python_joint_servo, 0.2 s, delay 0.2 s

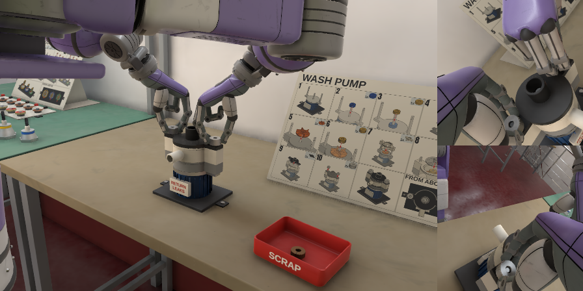R joints 95 29 -95 72 123 -73 -84, 470 -62 156, 0 -1 -100, -47 88 -1, 18, tips 14 31 124, 24 64 125, 7 63 125, -10 40 61. L joints 94 42 -98 113 48 -58 58, 468 63 155, -1 1 -100, -90 43 1, 18, tips 16 -30 124, 24 -63 125, 6 -63 125, -10 -40 61. Torso joints 520. Base. Camera -167 -525 416, 77 55 -33, 59 -81 3
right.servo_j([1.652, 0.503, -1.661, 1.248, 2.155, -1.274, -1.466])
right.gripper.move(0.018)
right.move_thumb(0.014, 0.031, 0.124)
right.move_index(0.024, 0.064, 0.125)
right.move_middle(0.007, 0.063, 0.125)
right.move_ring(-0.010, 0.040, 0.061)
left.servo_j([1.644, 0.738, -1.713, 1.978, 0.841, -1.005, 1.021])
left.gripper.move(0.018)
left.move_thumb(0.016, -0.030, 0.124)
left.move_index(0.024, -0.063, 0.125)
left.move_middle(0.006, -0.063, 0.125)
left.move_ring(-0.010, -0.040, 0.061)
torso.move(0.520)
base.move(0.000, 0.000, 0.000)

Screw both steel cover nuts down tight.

right.servo_j([1.727, 0.694, -1.786, 1.603, 1.948, -0.796, -0.739])
right.gripper.move(0.003)
right.move_thumb(0.016, 0.045, 0.120)
right.move_index(0.023, 0.058, 0.124)
right.move_middle(0.006, 0.056, 0.123)
right.move_ring(-0.010, 0.041, 0.058)
left.servo_j([1.743, 0.759, -1.818, 1.784, 1.515, -0.671, -0.045])
left.gripper.move(0.003)
left.move_thumb(0.016, -0.043, 0.120)
left.move_index(0.022, -0.057, 0.123)
left.move_middle(0.006, -0.055, 0.123)
left.move_ring(-0.010, -0.041, 0.058)
